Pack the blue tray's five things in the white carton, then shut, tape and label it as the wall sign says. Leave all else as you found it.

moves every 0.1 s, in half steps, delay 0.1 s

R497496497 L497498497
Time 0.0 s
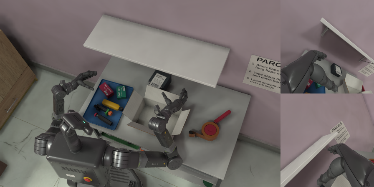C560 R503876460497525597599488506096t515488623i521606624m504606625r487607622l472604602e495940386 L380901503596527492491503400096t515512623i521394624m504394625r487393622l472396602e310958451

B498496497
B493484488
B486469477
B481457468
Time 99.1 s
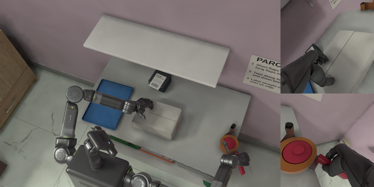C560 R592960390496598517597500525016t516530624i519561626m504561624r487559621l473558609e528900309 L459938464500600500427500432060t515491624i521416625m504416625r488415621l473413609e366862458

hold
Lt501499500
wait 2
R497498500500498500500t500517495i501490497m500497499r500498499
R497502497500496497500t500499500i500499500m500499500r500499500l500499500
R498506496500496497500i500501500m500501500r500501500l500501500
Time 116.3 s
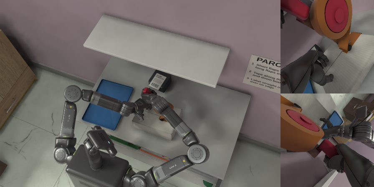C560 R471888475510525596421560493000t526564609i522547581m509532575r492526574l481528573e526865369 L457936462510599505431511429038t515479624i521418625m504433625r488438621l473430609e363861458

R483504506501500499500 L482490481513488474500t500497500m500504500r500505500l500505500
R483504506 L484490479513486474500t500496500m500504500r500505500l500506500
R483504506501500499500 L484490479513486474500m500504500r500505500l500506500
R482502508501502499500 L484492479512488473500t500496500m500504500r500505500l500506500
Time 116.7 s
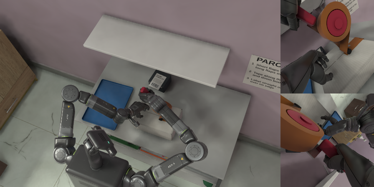C560 R468888476510525596422562492000t526564609i522547581m509532575r492526574l481528573e524864372 L455934459526595516441529425032t515475624i521418625m504438625r488444622l472437610e360865460

R482502508 L484498479512488473500t500497500m500504500r500504500l500506500e505526510
R480504506501500499500 L482504478513486474500t500496500m500504500l500506500
R483504506 L482508478513486474500m500504500l500506500
R483502506501500499500 L482508478515486473500t499496500m500504500
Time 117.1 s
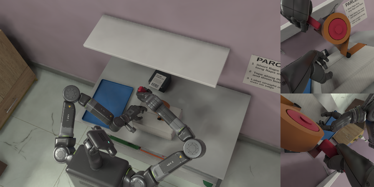C560 R464889478511526596424564491000t526564609i522547581m509532575r492526574l481528573e522862375 L452934456540588526454544423025t516471624i521418625m504443625r488449622l472444610e361870462

R483502506 L482510478515486473500t499496500m500505500
R482502505501502499500 L484510476513488474500t500496500m500505500
R482502505 L487510482509490478500t500496500
R483502506501500499500 L491510486507492484500t500496500e517546505
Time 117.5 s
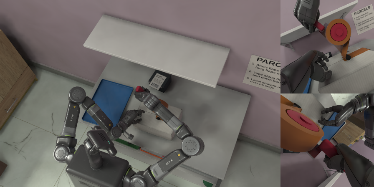C560 R461889479512527596425566491000t526564609i522547581m509532575r492526574l481528573e520861377 L450935452552577537469558424018t515467624i521418625m504449625r488449622l472447610e367879464

R483502506 L494510492505494491500t500496500e509544505
R483502506501500499500 L496510496504498496500t500496500e503536503
R483504506 L497510497503498497500t500496500e503528503
R480504506501502499500 L496508499501498496500t500496500
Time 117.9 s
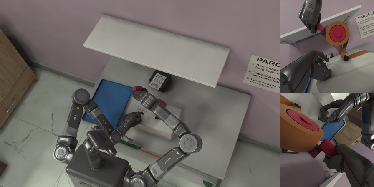C560 R459890480512527595426567490000t526564609i522547581m509532575r492526574l481528573e518859380 L449937451555572541475562425013t515462624i521418625m504450625r488449622l472447610e368886464

R471506511500500497500 L497508497t500496500
R461508515500500494500 L497510497t500497500e494526503
R452512519498500493500 L497508497501500499500t500495498i500505500m500502499r500491500l500491500
R451514520498502493500 Lt500495498r500493500
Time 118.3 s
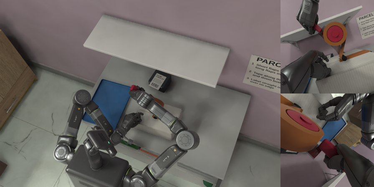C560 R453891483513528595429570489000t526564609i522547581m509532575r492526574l481528573e512856385 L449938450556571543477563426008t515457624i521418625m504449625r487447622l472447610e368890465

R450514521498502493500
R451512520498500493500 Li500502500m500503499
R452512519498500493500e454484534
R461510515500500494500
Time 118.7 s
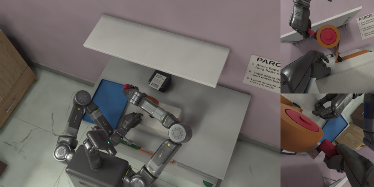C560 R444894486515531594435574487000t526564609i522547581m509532575r492526574l481528573e504853393 L449939450557570543477564426003t516455623i521423625m504449625r487441622l472439610e368891465

R475506509
hold
R500498500
R500496497499500499500 L499498499500500500500
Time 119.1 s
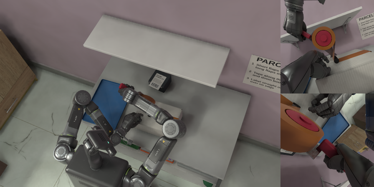C560 R440895488516531594437577486000t526564609i522547581m509532575r492526574l481528573e500852395 L449939450557570543477564426003t516455623i521424625m504450625r487441622l472439610e368891465

hold
hold
R499496499
hold
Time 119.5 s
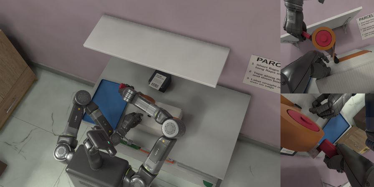C560 R440895488517532593439577484000t526564609i522547581m509532575r492526574l481528573e500851395 L449938450557570543478564426003t516455623i521424625m504450625r487441622l472439610e368891465

hold
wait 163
R501502501501502501500 L501504499
R502504504503504503500 L503506500499500501500
R493506507501502501500 L503508500
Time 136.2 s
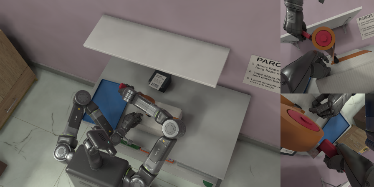C560 R440895488517532593438577485000t526564609i522547581m509532575r492526574l481528573e499851396 L449939450557570543478564426003t516455623i521424625m504450625r487441622l472439610e368891465

R483506509
R471506514501500499500 L503506500499500501500
R462506517500502497500
R455508518500500497500
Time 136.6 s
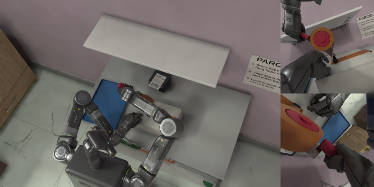C560 R436896490518532593440578485000t526564609i522547581m509532575r492526574l481528573e494851399 L449939450557570543477563426003t516454623i521424625m504450625r487441622l472439610e368891465

R455508518500500497500
R455508518500500497500
R454508517500500497500 L501506499t499501500i500498500m500502500
R454508517500500497500
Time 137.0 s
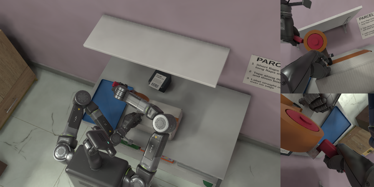C560 R428898494520533592443581483000t526564609i522547581m509532575r492526574l481528573e485851405 L449939450556570543477563426003t516454623i521424625m504450625r487441622l472439610e368891465

R454508517500500497500 Lt500498500i500501500m500503500
R455506518500500497500 Lt500497499i500501500
R457506517501500499500
R461504515
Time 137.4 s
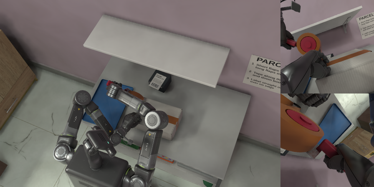C560 R420900498521534592447583482000t526564609i522547581m509532575r492526574l481528573e476853410 L449939450557570543477563426003t516454623i521424625m504450625r487441622l472439610e368891465

R468504511501500501500
R472500509501500501500e476516516
R475500509501500501500e482520516
R483498506
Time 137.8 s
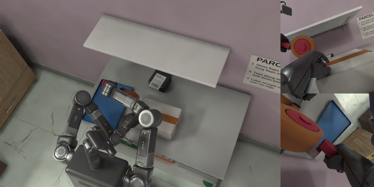C560 R413901500522534591448584481000t526564609i522547581m509532575r492526574l481528573e470855413 L449939450557570543477563426002t516454622i521424625m504450625r487441622l472439610e368891465

R494498503
Rm502500491
Rm503500491
hold
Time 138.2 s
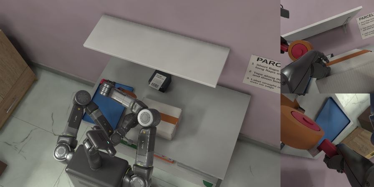C560 R412901501521533592447583483000t527564609i522547581m510532575r492526573l482528572e470856413 L449938450557570543477563426002t516454622i521424625m504450625r487441622l472439610e368891465

hold
Rm503499491
R504496496497500497500
hold
R504496496
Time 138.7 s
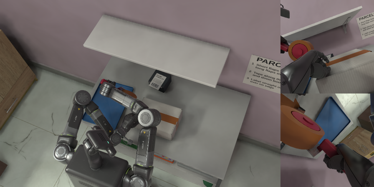C560 R412901501521533592447583483000t527564609i522547581m510532575r492526573l482528572e470856413 L449938450557570543477563426002t516454622i521424625m504450625r487441622l472439610e368891465

hold
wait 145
R497506500495502487500e479512511 L501510499
R493514502491502480500e471524517 L503514500
R496514499491502480500e475528518
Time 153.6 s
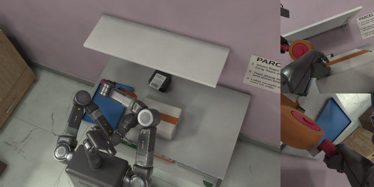C560 R412902501524533591452585481000t527564609i522547581m510532575r492526573l482528572e468858415 L449939450557570543477564426002t516454622i521424625m504450625r487441622l472439610e368891465

R504504496494502486500e493518507
R518494492
R521490489497500494500e517508499
R525488488e524508498
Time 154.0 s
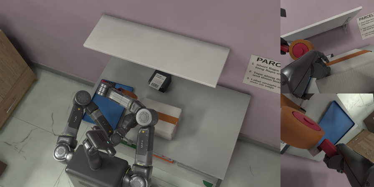C560 R413902501526534590456587480000t527564609i522547581m511532575r492526573l482527572e468860416 L449939450557570543478564426002t516454622i521424625m504450625r487441622l472439610e368891465

R525490488e523510499
R518498492496500493500e510510501
R510508495e503518506
R503518497e497522509
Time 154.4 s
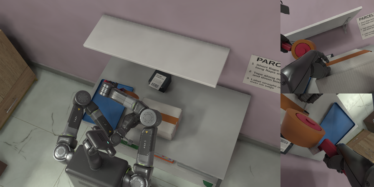C560 R416902499527534590456587480000t528564609i522547581m511531575r492526573l482527572e472863416 L449939450557570543478564426002t516454622i521424625m504449625r487441622l472439610e368891465

R503518497r499501498e502522507
R503518497e499522510
R503516497r500502498e495520509
R503520497494498492500
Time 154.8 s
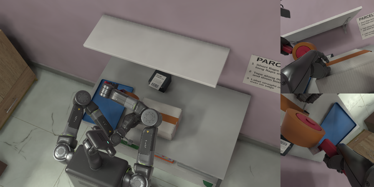C560 R415906500527534590456588480000t528564609i522547581m511531575r492526573l482527572e473868418 L449939450557570543478564426002t516454622i521424625m504449625r487441622l472439610e368891465

R501516499
R503510497
hold
hold
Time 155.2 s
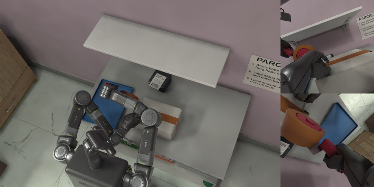C560 R415909500527534590457588480000t528564609i522547581m511531575r492527573l482527572e472869419 L449939450557570543477564426002t516454622i521424625m504449625r487441622l472439610e368891465

R506498497
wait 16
R489474503501498501500
R476450508505498510500
R473422508505498515500
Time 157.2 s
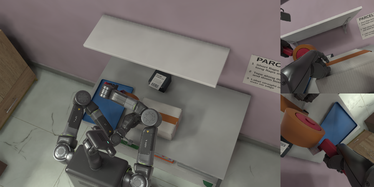C560 R413905501526533591453587482000t528564609i522547581m511531575r492527573l482528572e471868419 L449939450557570543477564426002t516454622i521424625m504450625r487441622l472439610e368891465

R483410503505500515500
R504394496503500514500
R525390488505500513500e526456472
R552400477503500514500e554458463
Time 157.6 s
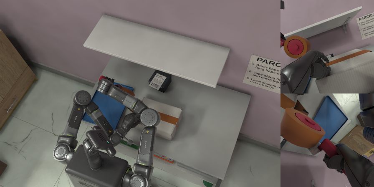C560 R412887501522532592444582485000t528564609i522547581m511531575r492527573l482528572e473862416 L449939450557570543477564426002t516454622i521424625m504450625r487441622l472439610e368891465

R570422469506500517500e579474459
R592448460506500520500e607496453
R607464455506500520500e620512445
R616472450506500520500e625526436
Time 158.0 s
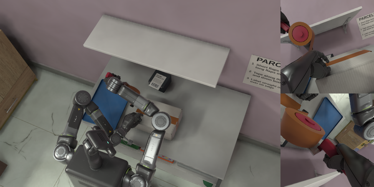C560 R428875494518529594434575489000t528564609i522547581m511531575r492527573l482528572e491860407 L449939450557570543477564426002t516454622i521424625m504450625r487441622l472439610e368891465

R617476448508500521500e619530428
R616476450508500521500e611536423
R617476451508500521500e601542419
R617476451506500522500e591544415
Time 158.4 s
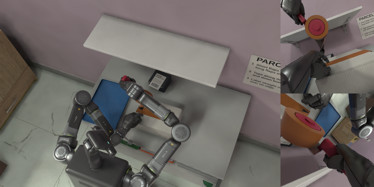C560 R450871485513525596424565494000t528564609i522547581m511531575r492527573l482528572e513867393 L449939450557570543477564426002t516454622i521424625m504450625r487441622l472439610e368891465

R616476450506500522500e581544411
R616474450506500522500
R614476451506500520500
R613478452508500521500
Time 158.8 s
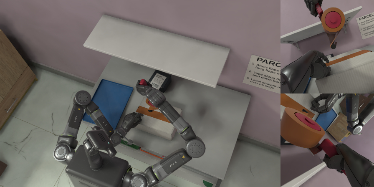C560 R472866475510521597415552497000t528564609i522547581m511531575r492527573l482528572e527876376 L449939450557570543477564426002t516454622i521424625m504450625r487441622l472439610e368891465

R610482453506498520500
R600494451506492511500
R590510453504482498500
R572532455502468480500
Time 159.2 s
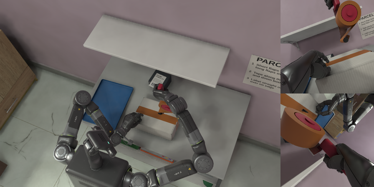C560 R491865466503516599411545495000t528564608i522547581m511531575r492527573l482528572e533885361 L449939450556570544477564426002t516454622i521424625m504450625r487441622l472439610e368891465

R562548457500458465500
R554558457500452456500
R552560459500450453500
R550562459500450453500
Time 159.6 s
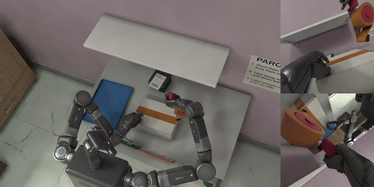C560 R502876457478517596429565473000t528564608i522547581m511531575r492527573l482528572e535890355 L449939450556570544477564426002t516454622i521424625m504450625r487441622l472439610e368891465

R548560460500450453500 L500510500
R548562460500450453500 L499490501
R548562460500450453500e501500487 L496470504499502501500e480474503
R547560459501450452500e501494484 L488460510499512507500e453450503
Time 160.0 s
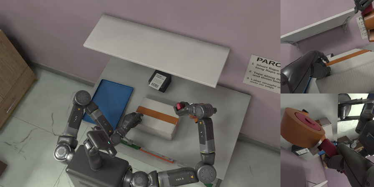C560 R512889449454525585463582456000t528564608i522547581m511531575r492527573l482528572e535892353 L449937451556571543476563426002t516454622i521424625m504451625r487441622l472439610e367889465

R544554456503450453500 L474460514500522514500t500498500i500501500m500501499r500501499l500501500e424432502
R544556456501450452500 L465468517499532521500t499505502i500502500m500499500r500503500l500503500e399428496
R544558459501452452500 L464476521501534523500t499503502i500505500r500505500l500506500e395432489
R545560460501452452500 L465480522501536525500i500505500l500506500
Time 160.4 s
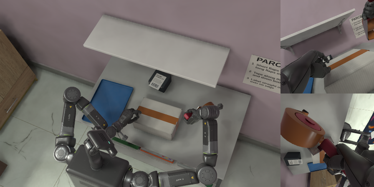C560 R520901440438539568503588452000t528564608i522547581m511531575r492527573l482528572e535892351 L444931454554578533457559432003t516456624i521426625m504450625r487444622l472441610e350876465

R547560459503450453500 L464482521501536525500i500505500r500505500l500506500
R545554460503450453500 L464482521501536525500i500505500r500504500
R544552462504450452500 L464482521501536525500i500505500
R543548466504452452500 L464484521501536525500i500505500e432442458
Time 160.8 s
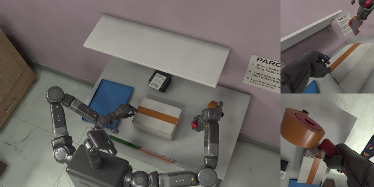C560 R529913432433557548542582461000t528564608i522547581m511531575r492527573l482528572e536893347 L438929458546586522433550446000t516456624i521432625m504450625r487449622l472447610e331866459

R543544469504450452500 L464482521499536524500i500505500e446442455
R544538473504450452500 L465484520499536524500i500505500e459442456
R542534476504452452500 L468484519501534523500i500505500e480438457
R542530479504452452500 L476486514501526517500i500505500
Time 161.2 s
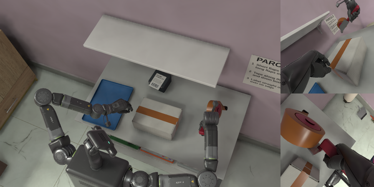C560 R538922426440575528573565481000t528564608i522547581m511531575r492527573l482528572e536894343 L431926462536592513415538464000t516457624i521438625m504450625r487449622l472447610e323855451

R542530479506452453500 L485490508502514510500i500505500
R540532477506452453500 L492496500499506504500i500505500
R540530477507452452500 Li500506500
R537528478506452453500 L497498500i500506500
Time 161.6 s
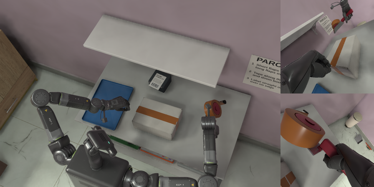C560 R547930421459590512591541509000t528564608i522547581m511531575r492527573l482528572e536895336 L429925463532594511411534470000t516457624i521444626m504450625r487449622l472447610e323850447

R539530476507450454500 Lt500498499
R539532476507452454500 Lt500493498i500504498m500502499
R540532475507452454500 Lt500495498i500502498m500501499
R539532476507452454500 Lt500496499
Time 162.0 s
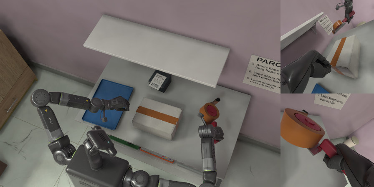C560 R556937417484599505591513539000t528564609i522547581m511531575r492527573l482528572e534896326 L429925463532594511411534469000t515456624i521446626m504450625r487449622l472447610e323850447

R540532475507450454500 Lt500496499
R539532473508452456500
R537534472507452457500
R535538475507452457500
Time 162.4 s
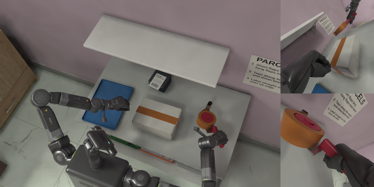C560 R565944412512599506573487567000t528564609i522547581m511531575r492527573l482528572e531894314 L429925463532594511411534469000t515456624i521445625m504450625r487449622l472447610e323850447

R532542478507454460500
R522548482506466470500
R515554487505480486500
R507556496504492496500
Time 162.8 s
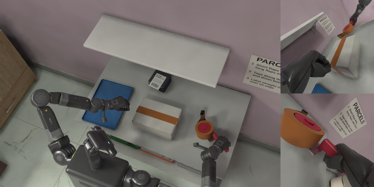C560 R571954409531594512551473582000t528564609i522547581m511531575r492527573l482528572e528893308 L429925463532594511411534469000t515456624i521445625m504450625r487449622l472447610e324850447

R501556499
R496546502
R496532499
R497516497503500503500
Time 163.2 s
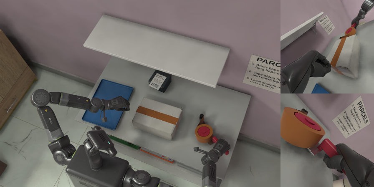C560 R571963409531594514550471582000t528565608i522547581m511531575r492527574l482528572e529894311 L429925463532594511411534469000t515456624i521445625m504450625r487449622l472447610e324850447

hold
hold
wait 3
R497494500497500500500t501514489i500496496m502499494r500500498l502500497
R497488500t500505497i500499499m501499498r500500499l501500499
